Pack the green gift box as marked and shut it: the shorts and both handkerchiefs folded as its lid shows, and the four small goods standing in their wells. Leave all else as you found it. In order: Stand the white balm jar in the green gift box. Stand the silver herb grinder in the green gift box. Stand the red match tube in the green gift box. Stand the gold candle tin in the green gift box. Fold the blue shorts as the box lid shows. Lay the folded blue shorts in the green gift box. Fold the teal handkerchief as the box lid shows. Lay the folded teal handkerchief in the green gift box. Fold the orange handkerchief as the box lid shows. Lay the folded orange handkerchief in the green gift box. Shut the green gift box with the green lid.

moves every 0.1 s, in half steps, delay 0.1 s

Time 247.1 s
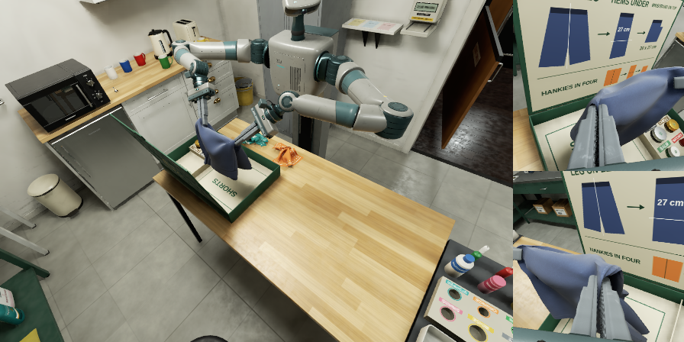C547 R425659468504558419412540524005e385625599 L464659434419558494465459584003e599629412

hold
hold
hold
hold
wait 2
R490508487499498498500 L490506487501502502500
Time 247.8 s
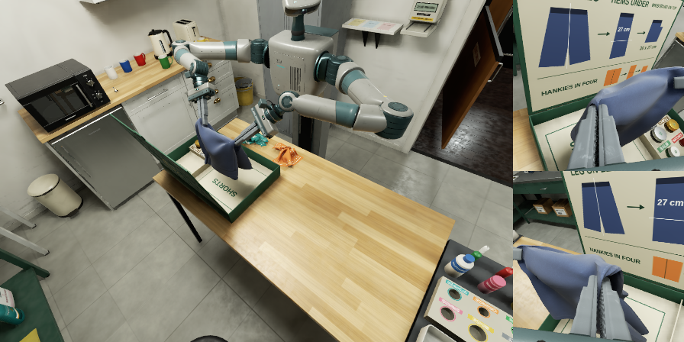C547 R425659468504558419412540524005e385625599 L464659434419558494465459584003e599629412

R476516473496494495500 L476516473502506503500
R466524463495492494500 L468526462504506505500
R462526461494494495500 L465526459505506506500
R463526463495494496500e497520487 L465526459505506506500
R466524463495494496500e498516484 L467522460505506506500
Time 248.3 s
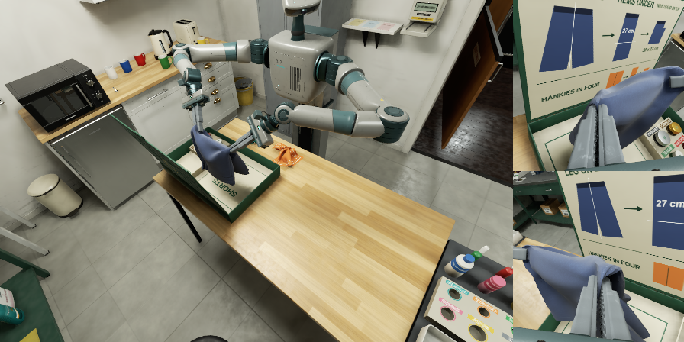C547 R418665460510556418412544519005e384629596 L457665426417556500470456585003e596633412

R466522463494494495500e500514477 L468524462503506508500
R466524463494494495500 L468524462502506506500
R469524466 L471526466502504503500e475516497
R472522471 L474522470e478510497
R476522476 L478520474e473510498
